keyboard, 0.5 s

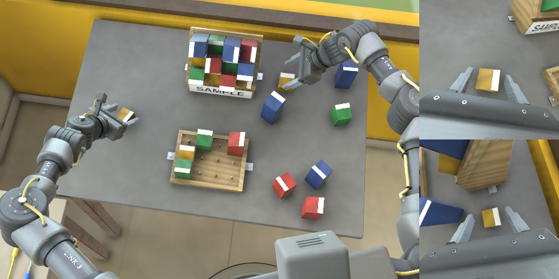R 230 1299 720, -54 84 7, 14 0 99, 70. L -257 1331 605, 41 71 58, 82 0 -57, 69. Base. Camera 1366, 0 93 37, 100 0 0

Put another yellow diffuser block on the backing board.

L> f7 w1 x8
